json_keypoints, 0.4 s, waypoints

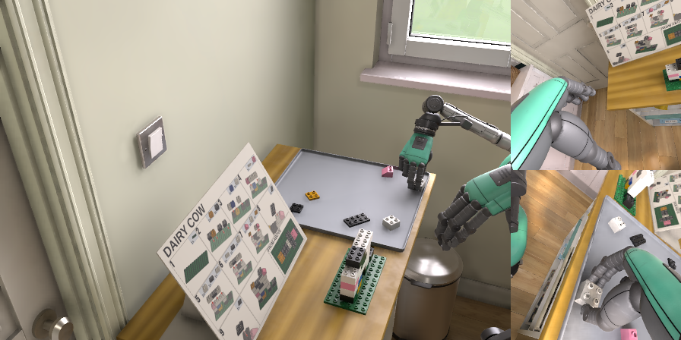R 243 -511 24, 1 -1 -100, 54 84 0, 30, tips 15 22 124, 23 67 126, 6 68 125, -10 41 66, -21 39 60. L 349 95 346, 0 0 -100, -100 0 0, 96, tips 15 12 123, 21 -106 124, 4 -106 125, -13 -107 122, -28 -104 102. Base. Camera 691 751 909, 1 -84 -54, -100 2 -5
{"right": {"points": [241.8, -510.3, 144.5, 228.9, -532.0, 24.5, 256.3, -489.7, 24.5], "thumb": [15.4, 22.1, 124.1], "index": [23.4, 67.4, 125.5], "middle": [6.5, 67.5, 125.4], "ring": [-9.9, 40.7, 65.8], "little": [-21.1, 39.2, 59.9]}, "left": {"points": [349.0, 94.9, 466.4, 290.8, 94.9, 346.5, 406.8, 95.0, 346.4], "thumb": [15.1, 12.0, 123.1], "index": [21.1, -105.7, 124.2], "middle": [4.0, -106.3, 125.3], "ring": [-12.5, -106.9, 121.6], "little": [-28.1, -104.4, 102.2]}, "base": [0.0, 0.0, 0.000]}

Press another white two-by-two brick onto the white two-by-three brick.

{"right": {"points": [259.9, -496.9, 194.7, 250.8, -511.2, 74.7, 270.5, -483.8, 74.7], "thumb": [15.4, 30.2, 123.3], "index": [23.6, 63.3, 124.8], "middle": [6.5, 64.4, 124.8], "ring": [-9.9, 40.7, 63.8], "little": [-21.1, 39.2, 57.9]}, "left": {"points": [349.1, 95.0, 466.4, 291.0, 95.0, 346.4, 407.0, 95.1, 346.3]}}
